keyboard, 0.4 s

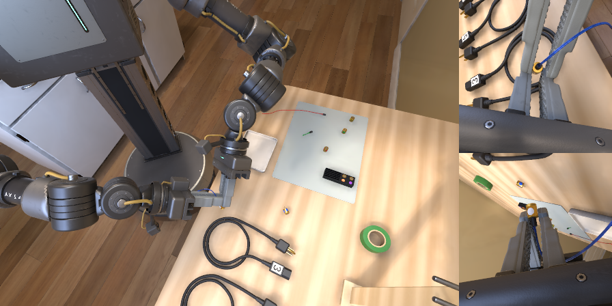R -74 537 185, 84 52 13, -47 61 64, 13. L -54 550 187, -21 63 -74, -48 60 64, 11. Camera 636, -7 86 50, 100 8 0

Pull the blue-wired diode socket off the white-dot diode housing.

L> x11
